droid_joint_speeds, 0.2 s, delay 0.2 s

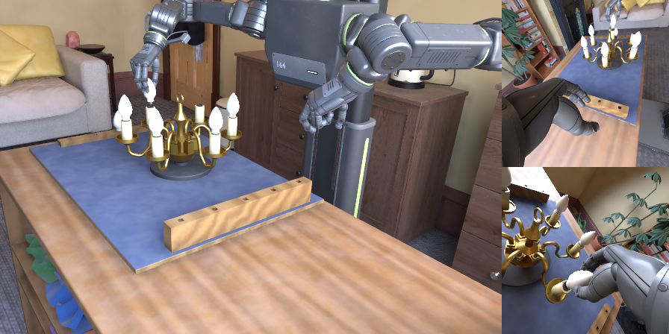R joints 114 83 -115 131 73 -54 32, 440 -268 210, 1 1 -100, 93 37 1, 25, tips 12 19 104, 20 57 105, 5 57 106, -9 36 47, -19 35 43. L joints 131 83 -128 107 -53 73 160, 396 313 249, -40 -17 -90, -65 74 14, 37, tips 12 -14 105, 20 -64 106, 5 -64 106, -9 -34 55, -18 -33 50. Torso joints 703. Base. Camera 1094 820 521, -64 -65 -40, -73 69 4

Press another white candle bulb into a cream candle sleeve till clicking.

[-0.07, -0.02, -0.03, -0.01, -0.09, 0.06, 0.04, 0.88, 0.000, 0.000, 0.000, 0.000, 0.000, 0.000, 0.000, 0.000, 0.000, 0.000, 0.000, 0.000, 0.000, 0.000, 0.000, 0.00, 0.00, 0.00, 0.00, 0.00, 0.00, 0.00, 0.54, 0.000, 0.000, 0.000, 0.000, 0.000, 0.000, 0.000, 0.000, 0.000, 0.000, 0.000, 0.000, 0.000, 0.000, 0.000, 0.000, 0.000, 0.000, 0.00]
